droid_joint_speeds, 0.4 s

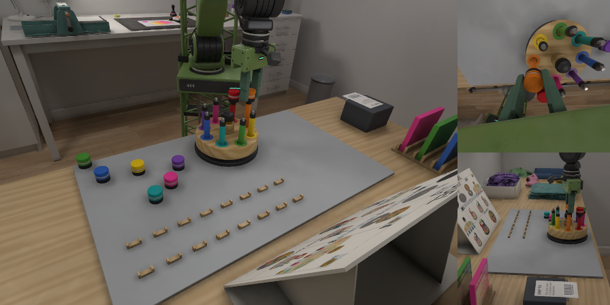R joints -14 25 116 0 39 149, 704 158 147, 0 0 -100, 70 -71 0, 30. Torso joints 575. Base. Camera 1386 93 442, -82 3 -57, -1 100 6

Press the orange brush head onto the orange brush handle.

[0.00, 0.03, 0.03, 0.00, -0.07, 0.00, 1.00, 0.000, 0.000, 0.000, 0.000]
